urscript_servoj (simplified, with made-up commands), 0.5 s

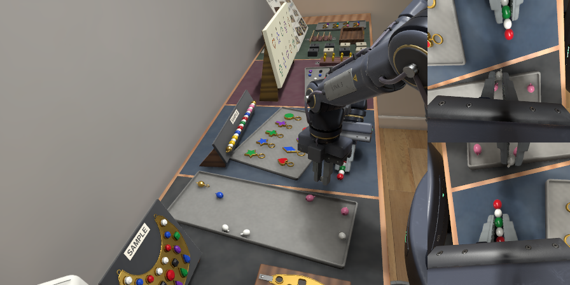R joints 37 36 57 125 -27 35 -56, 350 -47 856, -3 57 -82, 100 4 0, 15. L joints -26 25 6 111 -25 55 -56, 376 58 890, 2 0 -100, -97 23 -2, 13. Torso joints 427. Base. Camera 205 719 1440, 49 -69 -53, -85 -50 -14
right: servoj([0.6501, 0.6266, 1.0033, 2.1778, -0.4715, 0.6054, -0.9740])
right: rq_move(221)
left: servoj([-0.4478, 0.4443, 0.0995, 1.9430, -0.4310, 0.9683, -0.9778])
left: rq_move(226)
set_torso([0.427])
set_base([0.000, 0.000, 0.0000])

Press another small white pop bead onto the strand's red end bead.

right: rq_move(255)
left: servoj([-0.5981, 0.4742, 0.0226, 2.0020, -0.3760, 0.9057, -0.4092])
left: rq_move(255)
set_base([0.000, 0.000, -0.0001])
